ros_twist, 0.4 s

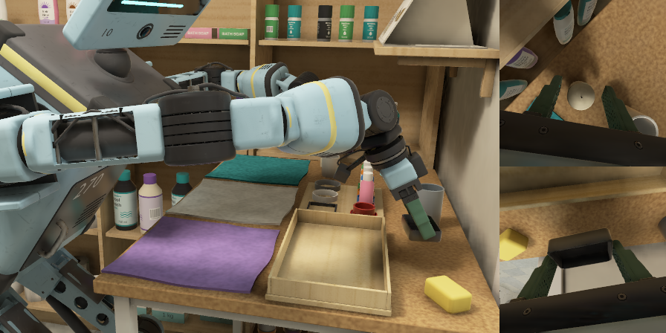R 740 -50 77, 49 5 -87, -13 99 -1, 75. L 547 528 44, 36 21 -91, 52 -85 1, 56. Base. Camera 620 -892 397, -20 94 -27, 98 22 2

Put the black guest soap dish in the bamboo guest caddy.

right_twist: {linear: {x: -0.144, y: 0.129, z: 0.021}, angular: {x: 0.00, y: -0.01, z: -0.13}}
right_gripper: {position: 0.073}
left_twist: {linear: {x: 0.000, y: 0.000, z: 0.000}, angular: {x: 0.00, y: 0.00, z: 0.00}}
left_gripper: {position: 0.056}
cmd_vel: {linear: {x: 0.000, y: 0.000}, angular: {z: 0.000}}
